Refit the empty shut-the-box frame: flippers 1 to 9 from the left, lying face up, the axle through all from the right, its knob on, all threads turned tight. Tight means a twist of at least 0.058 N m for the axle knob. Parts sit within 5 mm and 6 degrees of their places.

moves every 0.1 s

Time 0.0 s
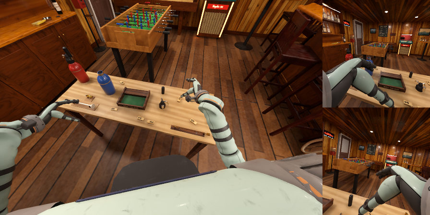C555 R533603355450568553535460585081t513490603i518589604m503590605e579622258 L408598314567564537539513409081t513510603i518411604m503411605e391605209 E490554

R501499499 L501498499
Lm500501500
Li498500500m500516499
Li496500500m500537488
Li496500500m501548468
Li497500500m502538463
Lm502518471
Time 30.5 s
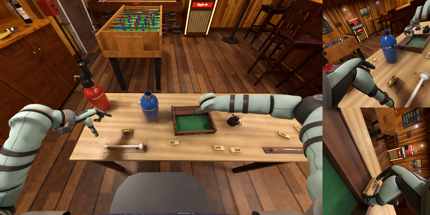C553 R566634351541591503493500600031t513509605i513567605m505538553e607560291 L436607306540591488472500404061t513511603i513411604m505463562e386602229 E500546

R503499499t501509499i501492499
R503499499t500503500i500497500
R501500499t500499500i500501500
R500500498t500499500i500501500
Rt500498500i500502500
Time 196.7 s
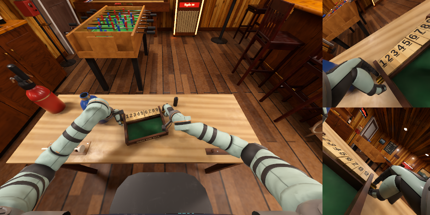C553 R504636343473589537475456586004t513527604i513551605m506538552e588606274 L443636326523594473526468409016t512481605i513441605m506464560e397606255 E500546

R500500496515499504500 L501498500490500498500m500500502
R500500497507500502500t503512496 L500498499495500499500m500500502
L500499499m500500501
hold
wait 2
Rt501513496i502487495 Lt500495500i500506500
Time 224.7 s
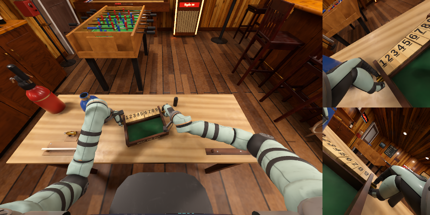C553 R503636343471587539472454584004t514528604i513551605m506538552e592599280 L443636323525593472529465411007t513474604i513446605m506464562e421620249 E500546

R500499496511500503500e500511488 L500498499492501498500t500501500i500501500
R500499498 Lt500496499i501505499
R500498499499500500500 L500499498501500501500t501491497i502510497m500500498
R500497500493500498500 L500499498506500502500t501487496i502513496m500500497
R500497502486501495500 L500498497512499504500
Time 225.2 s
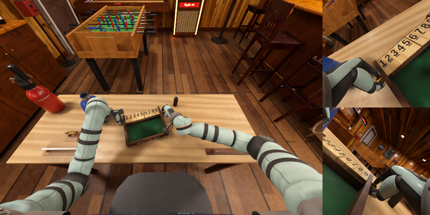C553 R503636343471588538472455585004t514527604i513550605m506538552e592600279 L443636323524593474529467410004t513473604i513448605m506463560e422620251 E500546

R499496503477501492500e493470532 L501498496518499506500t500489497i501510497m500500497
R499496504468500490500 L501499495524500507500t501488496i502511496m500500497
R499496505463500488500 L500499495528500509500e476499460
R498497505460500487500 L500500494530500510500m500500497e476496459
R498497506459500487500t501514496 L501500494531500510500e480494459
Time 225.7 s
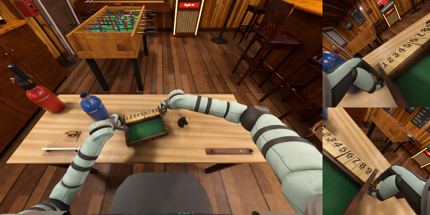C553 R503637344490598483469513594004t514527604i513550605m506538552e582580298 L443636323510598516532512406004t514472604i514448605m506463557e412621232 E500546

R498497505462500488500 L501500494529500509500
R499498505468500490500 L501501495525501507500t499489496m500500498
R499497503477500493500 L501500496518501505500
R500497500487500496500 L501499497511501503500
R500497499495500498500 L501499498t500495498i501506498
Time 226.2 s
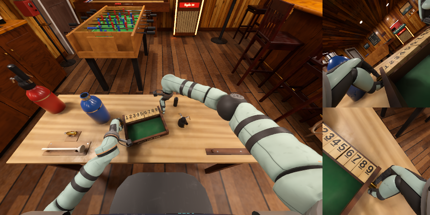C553 R503636344505577436475563573003t514528604i513551605m506538552e560573304 L443636322499585553527551418004t514472604i513448605m506463554e410619218 E500546

R501497499500500500500 Lt501500500i501500500m500500501
R502497498507500502500 L500498500495500499500t500501500i500499500
R502497497516500505500 L500498501488500497500t500502500i500499500
R503497496526500508500 L500497502480499494500t500502500i500498500e503504524
R503496495535500511500t500512496e551514485 L499497503473499492500t500503500i500498500
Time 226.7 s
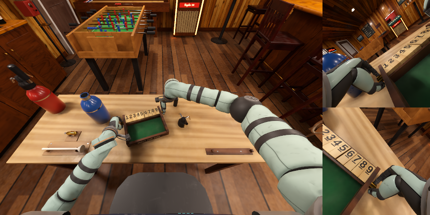C553 R503636344497592462471536589003t514529604i513551605m506538552e572574303 L443636323505595532531529410008t514475604i514445605m506463555e410619223 E500546

R503496493541500513500e548525476 L500497504469500490500t500503500i500497500
R502497492543500515500 L501497504467501489500i500498500
R502498492541500514500 L500498503469501490500t500502500m500500501
R502499492536500512500 L500499502472501492500t499502500i499499500m500500504
R501499493529500510500 L500499501478501494500t499503500i499498500m500500505
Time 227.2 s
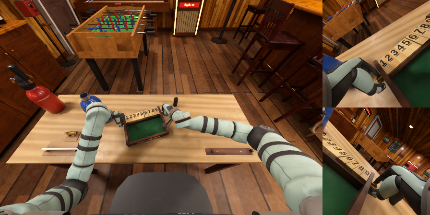C553 R503636343475593527470466589003t513528604i513551605m506538552e591593285 L443636323522596481530475408012t514478604i514443605m506463556e422622246 E500546

R500499495520500507500 L500498501486500496500t499502501m500500505
R500499497511500503500 L500498500492500498500m499500504
Re500502498
Lt500501500
R500498499 Lm500500501
hold
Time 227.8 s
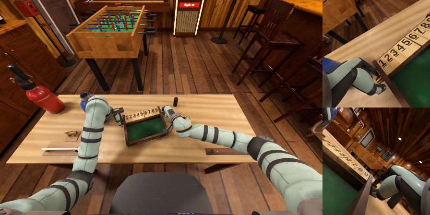C553 R503636343469584544473448581004t513528604i513551605m506538552e592600278 L443636323526591468529461412016t513480604i513441605m505464562e426621252 E500546

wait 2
Lt500495500i500504500
hold
Lt500495500i500504500
Lt500496500i500504500
R500497499496500499500 L500498499503500501500t500496500i500504500
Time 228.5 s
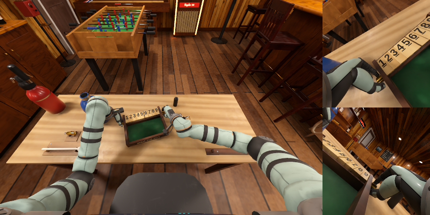C553 R503636343470585543473449581004t513528604i513551605m506538552e592600278 L443636323526591469529462412008t513475604i513445605m505464562e426621252 E500546

R500497501490500497500 L501498498508500502500t500496500i500505500
R499496502481500494500 L501498497515500504500t500496500i499500500
R499496503472500491500e491463536 L500498496521500507500t500498499i500503499
R499496504465500489500e483454542 L501498495526500508500t500494498i501507498m500500499
R499496505461500487500 L501499495530500509500t500489496i502513496m500500497e473498458
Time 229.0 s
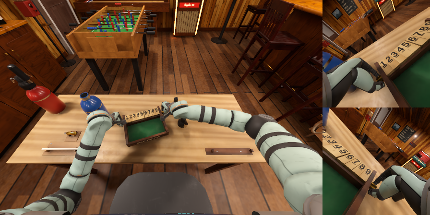C553 R503637343484599498469497595004t513528604i513550605m506538552e588586293 L443636323514599504531499405005t513473604i513447605m505464562e418622239 E500546

R498497506460500487500 L501500494531500509500t500488496i502514496e475495457
R498497506460500487500 L501500494530500509500t500487496m500500497e482494460
R499497504465500489500 L501500495527500508500m500500497e490495467
R499498503472500492500 L501500495522500507500e495497475
R499498501482500495500 L501500496514501504500m500500497e499498485
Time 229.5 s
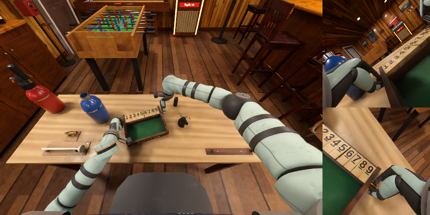C553 R503636344503579439475559576004t513528604i513550605m506538552e565572304 L444636322499587550527548417004t513472604i513448605m505463557e411619219 E500546

R500497500491500497500 L501499498507501502500t500490497i501510497e500499493
R501497499 Lt500497499i500503499m500500501
R501498498503500501500 L500499499498499499500t500501500i500499500
R502497498512500503500 L500498500492499497500t500502500i500499500
R502496497521500506500 L500497502485500495500t500502500i500498500
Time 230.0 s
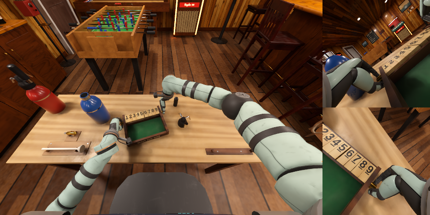C553 R503636344502584446474553581003t513528604i513551605m506538552e564571305 L443636323501589545528543414007t513474604i513446606m505463558e411620218 E500546

R503496495531500510500e549510489 L500497503477500493500t500502500i500498500e504504530
R504497493538500512500e551519481 L499497503470500491500t500505500i500495500m500500501
R503497492542500514500 L500497504467500490500t500506500m500500502
R502497492543500515500 L501498504467501490500t499497500i500504500m500500504
R501498492539500514500 L501498503470501491500m500500504
